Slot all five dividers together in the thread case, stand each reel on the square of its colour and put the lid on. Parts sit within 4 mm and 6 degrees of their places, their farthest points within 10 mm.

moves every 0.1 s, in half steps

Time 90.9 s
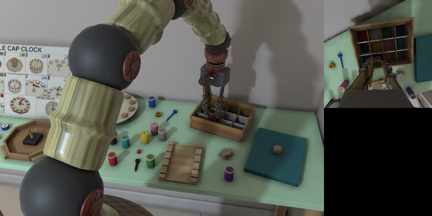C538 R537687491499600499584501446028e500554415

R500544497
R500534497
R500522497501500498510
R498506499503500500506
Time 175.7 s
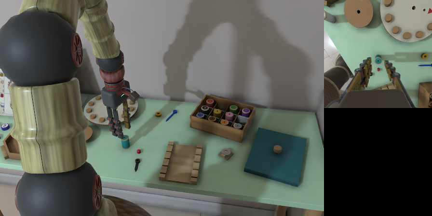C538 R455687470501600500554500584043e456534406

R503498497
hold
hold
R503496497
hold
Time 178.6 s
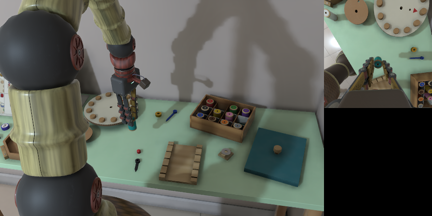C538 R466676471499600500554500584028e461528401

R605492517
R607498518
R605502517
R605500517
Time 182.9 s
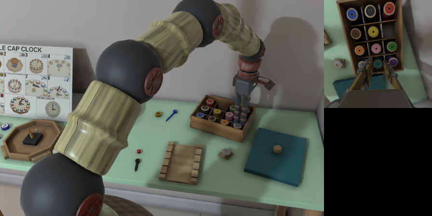C538 R565695490499600500554501584034e515570415

R498476499
R498466499
R494462498500500500509
R481458495
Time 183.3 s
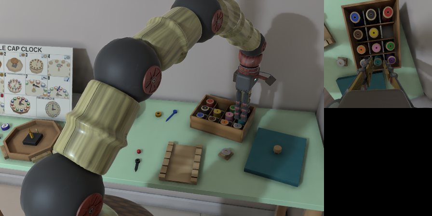C538 R565689490499600500554500584034e514566414

R461456491500502500500
R430468484
R406482480
R392494477
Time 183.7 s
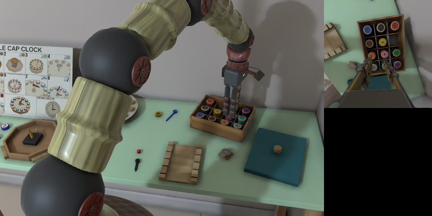C538 R551683487500600500555500584042e507554412

R391496478500502500500
R391500478
R392500477499502502500
R392500477499502502500
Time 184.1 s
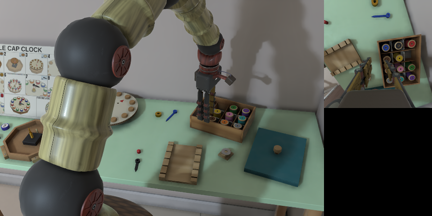C538 R528684483500600500556500583043e495545410

R391500475
R391500475
R392498477499502502500
R394500478
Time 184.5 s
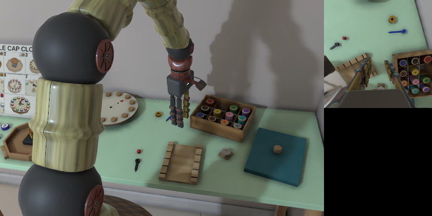C538 R505684478500600500557500582043e482539408

R394500478
R395500476502502501500
R395498476
R394500475499502502500
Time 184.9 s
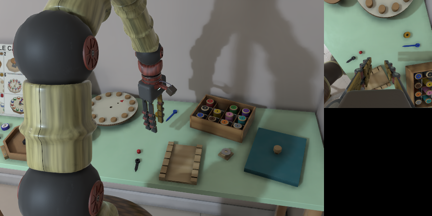C538 R484685474501600501558499582043e470534406

R395500476
R395500476
R395500476500502503500
R395500476
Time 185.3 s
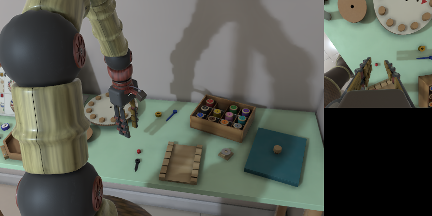C538 R458686468501600500559500581043e458532404

R395498476
R394498478
R394500478500502500500
R394500478
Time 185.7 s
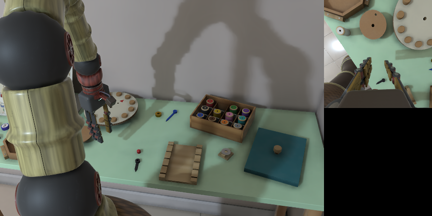C538 R435686463501600500560499580043e445532402

R394500478500502503500
R395500476
R397498478
R404498481499502502500
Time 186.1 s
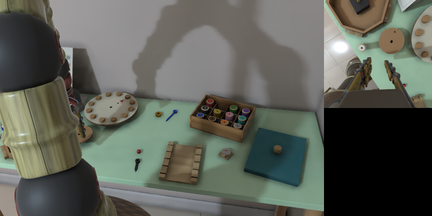C538 R412687458501600500560499580043e433532400

R414498482
R435500485
R454498490
R477496494
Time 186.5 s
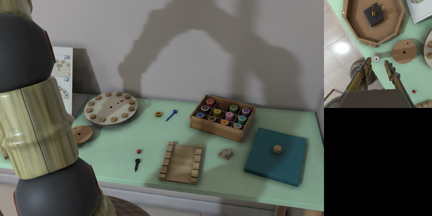C538 R397688455501600500561500579043e424534399

hold
hold
hold
hold
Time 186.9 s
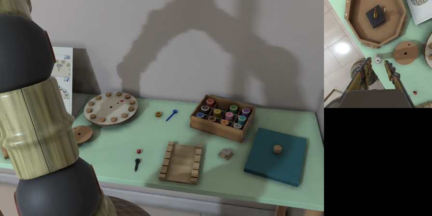C538 R396687455500600500561500579043e424534399

hold
R503498497
hold
hold
R503496497
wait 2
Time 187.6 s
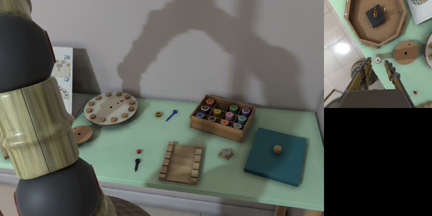C538 R396688455500600500561500579043e424534399

R500510497
R500524497
R500534497
R500532500502500501460
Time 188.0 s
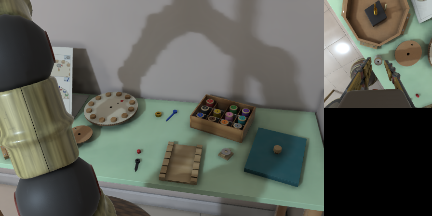C538 R396693455500600499561500579043e423537401

R501522498502500501460
R503510497503500500460
hold
R501498496500500500460
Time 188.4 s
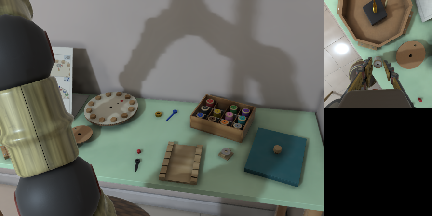C538 R396696455500600501561499579033e422540402

hold
hold
hold
hold
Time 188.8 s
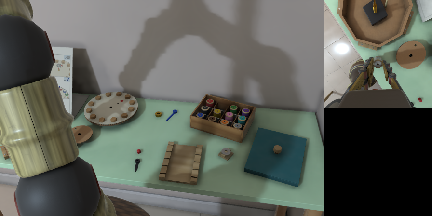C538 R396696455500600500561500579028e422540402

hold
hold
R500484497
R500468497
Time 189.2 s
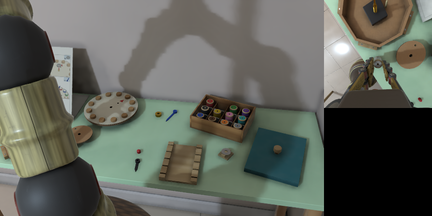C538 R396696455500600500561500579028e422539402

R501448498
R506436499500502500500
R522422505500506500500
R544420513500510500500
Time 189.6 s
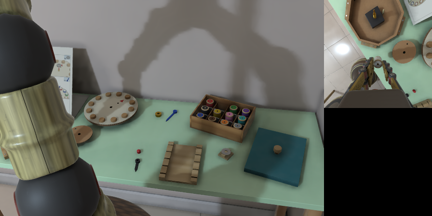C538 R397683455500600501563499578028e426531396

R572440525500516500500
R593470532498522499500
R602490537498526499500
R605498536498526499500
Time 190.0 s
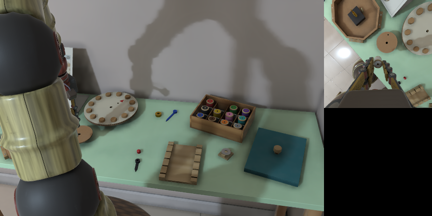C538 R415675462499600500574501568028e437526397

R605500536501526498500
R606500535501526498500
R604500534501526498500
R603500535501526498500
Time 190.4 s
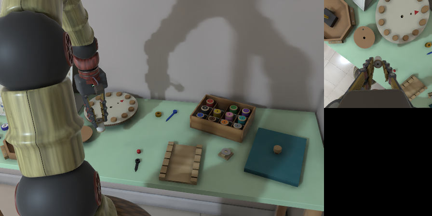C538 R438676471499600500585501552028e448528401

R605500536501526498500
R605500536501524498500
R605500536500524497500
R605500536500526497500
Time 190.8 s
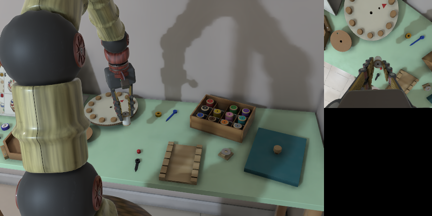C538 R460676479499600499594501535028e459532406

R603500535501526498500
R604500534501526498500
R605498536501526498500
R605500536501526498500
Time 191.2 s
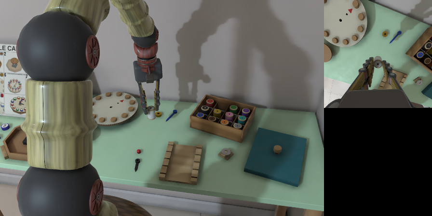C538 R483677488499600499599501516028e471537411

R605500536501524498500
R603500535501524498500
R603500535501526498500
R603500535501526498500
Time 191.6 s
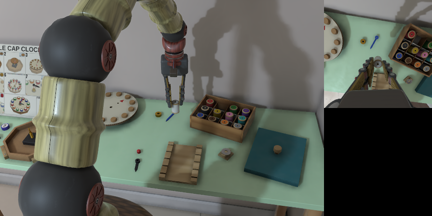C538 R505678496499600499600501497028e482545415

R603500535501524498500
R603498535501524498500
R603500535501526498500
R603500535501526498500
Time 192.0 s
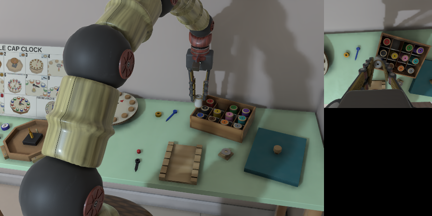C538 R524678504499600499598501481028e494556420

R596500532501524498500
R585498528501520498500
R565498522501516498500
R544498515501512498500
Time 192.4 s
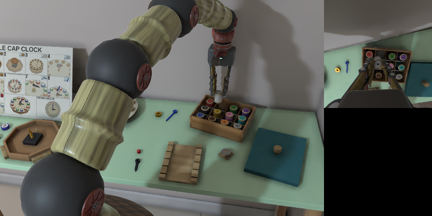C538 R546679512499600499593501464028e504569424

R522496505
hold
R497494497
hold
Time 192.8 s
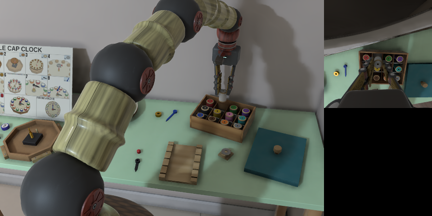C538 R549679512499600500592500461028e505571424

hold
R498498499
hold
R496496499
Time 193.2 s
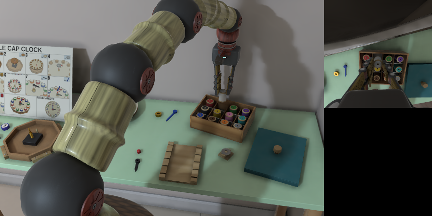C538 R549679513499600500592500461028e505571424

hold
hold
hold
R498508496
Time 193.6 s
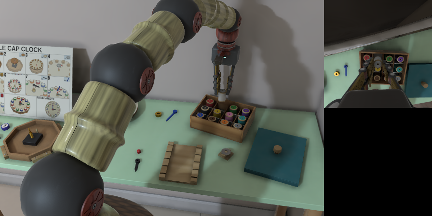C538 R548679513499600500592500461028e505571424

R498522496
R498536496
R498542499
R498546496
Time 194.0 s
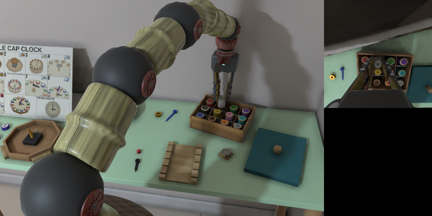C538 R548688513499600499592501461028e505576425

R498544496
R498532496
R498522496500500500510
R498506499501500498506
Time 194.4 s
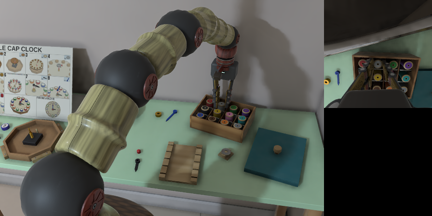C538 R548695513499600499592500461028e506581426

hold
R498498496500500500500
hold
R500498497
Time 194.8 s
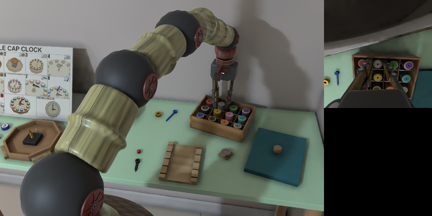C538 R548695513500600499592500461034e506581426

hold
hold
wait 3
R498494496
hold
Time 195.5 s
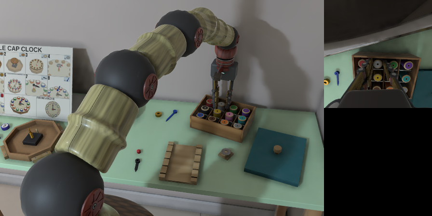C538 R548695513500600500592500461034e506581426

hold
hold
hold
R498486496
R498476496
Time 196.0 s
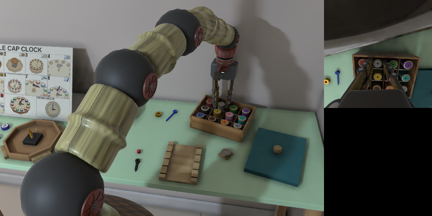C538 R548694513500600500592500461034e506581426

R500466497
R501462496500500500506
R507458485500496500500
R515460469500488500500
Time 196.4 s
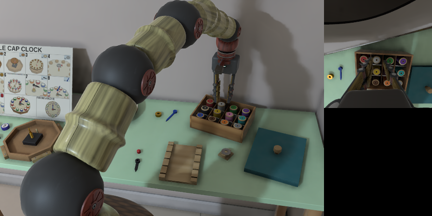C538 R549686511500600500593500463034e506575425

R533470444500478500500
R546486424500470500500
R555498411500466500500
R555504411500466500500
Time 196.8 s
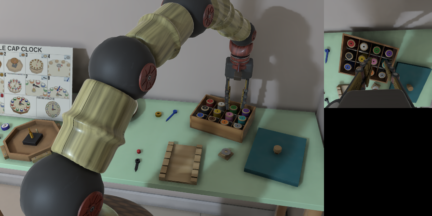C538 R560684495500600500599500485040e510565417

R555506411500466500500
R554506412500464500500
R554504412500464500500
R552504411498464499500
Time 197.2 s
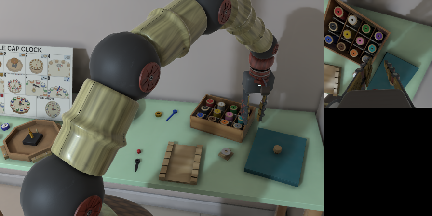C538 R572687476500600501599500512040e517559407

R552504411498464499500
R551506412498466499500
R550504420500468500500
R544504427500472500500
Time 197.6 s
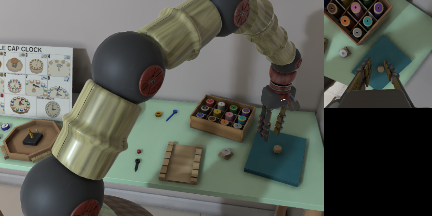C538 R584688458499600501593500536040e524556398

R533500444498478499500
R520498462498484499500
R507498482
R499498494
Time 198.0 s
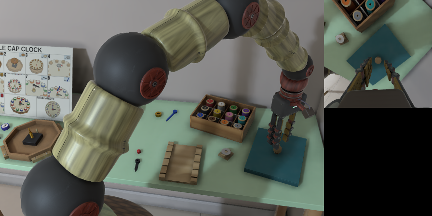C538 R588689452500600500589500545040e527555394

hold
hold
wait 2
R497494500
hold
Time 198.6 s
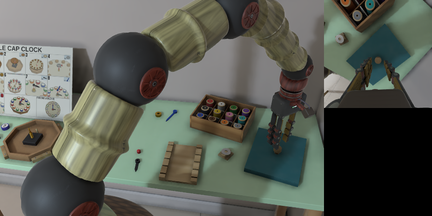C538 R588689452500600500590500544040e527555394

hold
hold
R498512499
R498528499
R497540497
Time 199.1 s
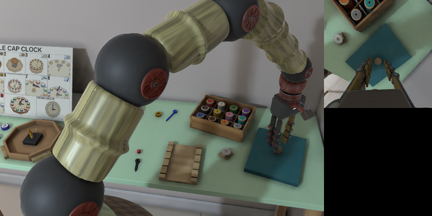C538 R588692452500600500590500544040e528557395

R498538499501500498460
R497528497
R497510497
R498500499
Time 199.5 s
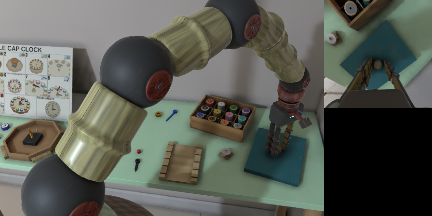C538 R588699452500600500590500544039e529561396

hold
hold
hold
hold
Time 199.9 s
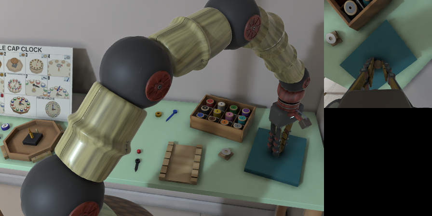C538 R588699452500600500590500544024e529562396

hold
R497484497
R497470497
R498452499
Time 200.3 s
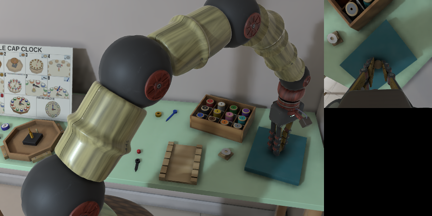C538 R588697452500600500590500545024e529560395

R497438500500498500500
R492422506499492502500
R487416513499484502500
R479440519500474500500
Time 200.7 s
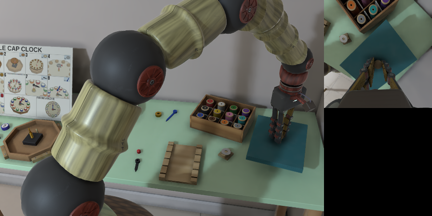C538 R587682453500600500587500550024e525551394

R474472525500466500500
R472494528500462500500
R475496531500462500500
R474496528500464500500
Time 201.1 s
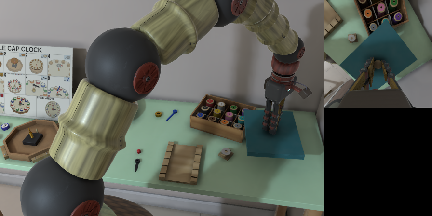C538 R582679459500600500570500571024e522550396

R474496525500464500500
R471496526502462501500
R472496528503462500500
R474496528501464498500
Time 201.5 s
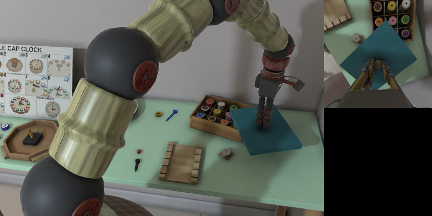C538 R577679465500600500548500588024e519550399

R473498527500464500500
R472498528500464500500
R474496528502464501500
R474496528502462501500
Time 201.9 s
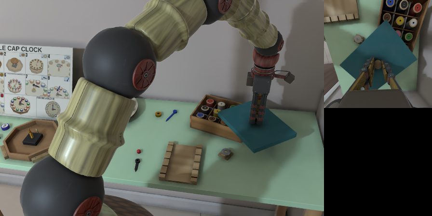C538 R572680471500600500525500597024e516551403

R473496527500462500500
R473496527501464498500
R472496528501464498500
R473496527500464500500
